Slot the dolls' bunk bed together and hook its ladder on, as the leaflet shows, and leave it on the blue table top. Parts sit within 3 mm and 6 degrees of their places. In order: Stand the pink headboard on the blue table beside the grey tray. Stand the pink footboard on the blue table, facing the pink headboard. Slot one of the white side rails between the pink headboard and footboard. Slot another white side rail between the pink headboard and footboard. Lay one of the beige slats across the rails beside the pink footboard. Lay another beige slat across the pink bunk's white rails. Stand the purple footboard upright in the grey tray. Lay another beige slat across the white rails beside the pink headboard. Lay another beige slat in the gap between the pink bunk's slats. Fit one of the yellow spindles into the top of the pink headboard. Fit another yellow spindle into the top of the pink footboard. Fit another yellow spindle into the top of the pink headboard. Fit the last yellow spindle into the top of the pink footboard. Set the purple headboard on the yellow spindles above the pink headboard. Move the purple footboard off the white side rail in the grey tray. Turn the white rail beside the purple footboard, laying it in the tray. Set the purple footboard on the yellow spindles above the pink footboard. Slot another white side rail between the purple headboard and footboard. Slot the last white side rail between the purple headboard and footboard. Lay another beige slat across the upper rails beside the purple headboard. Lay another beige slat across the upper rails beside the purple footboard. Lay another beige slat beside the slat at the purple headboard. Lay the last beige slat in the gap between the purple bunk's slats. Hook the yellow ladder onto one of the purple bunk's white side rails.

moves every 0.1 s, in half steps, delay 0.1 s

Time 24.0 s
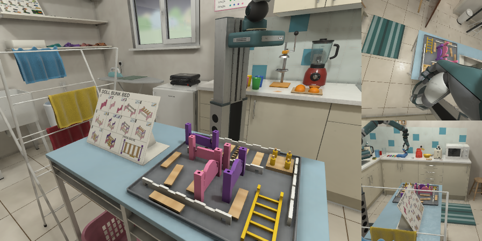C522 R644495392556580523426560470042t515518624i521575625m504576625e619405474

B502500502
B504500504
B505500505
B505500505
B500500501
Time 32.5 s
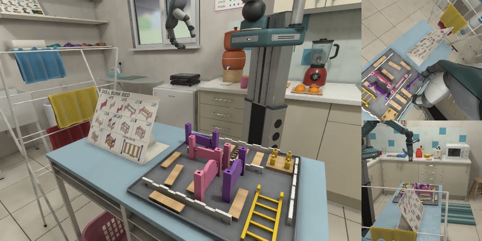C522 R506495424550580467434560544042t515518624i521575625m504576625e557402491

R502498494
R500500500
hold
R500500500
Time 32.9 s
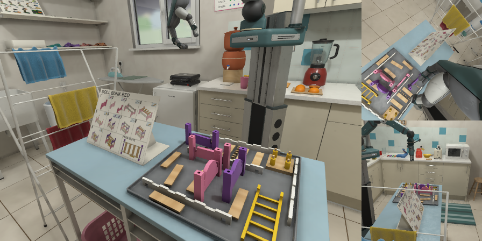C522 R507495422551580468433560543042t515518624i521575625m504576625e558403490

R499500491497494503500
R500500480496484505500
R500500470493478506500
R501500461492474509500
R500498459492470509500
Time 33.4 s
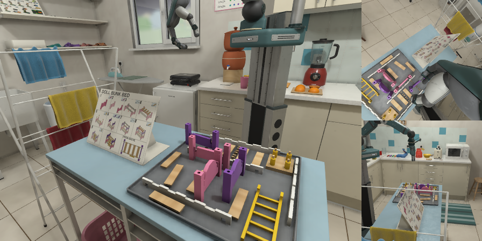C522 R507495418552580471427559534042t515518624i521575625m504576625e558404488

R503498458492468509500
R502498455491468511500
R501498457491470511500
R503500458493470512500
